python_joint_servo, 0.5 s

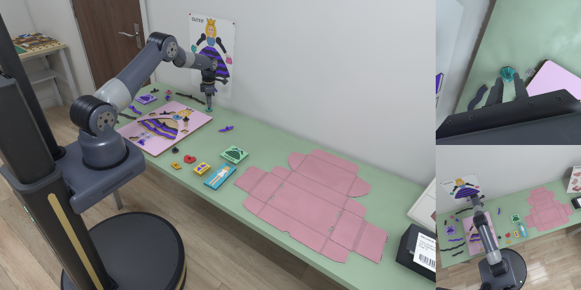R joints -4 73 39 -1 67 -132, 700 43 44, 1 -1 -100, -69 -72 0, 24. Torso joints 493. Base. Camera -288 -776 763, 63 48 -61, 62 -79 2
arm.servo_j([-0.069, 1.273, 0.687, -0.010, 1.173, -2.301])
arm.gripper.move(0.024)
torso.move(0.493)
base.move(0.000, 0.000, 0.000)

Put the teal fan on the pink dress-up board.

arm.servo_j([-0.067, 1.309, 0.683, -0.006, 1.142, -2.310])
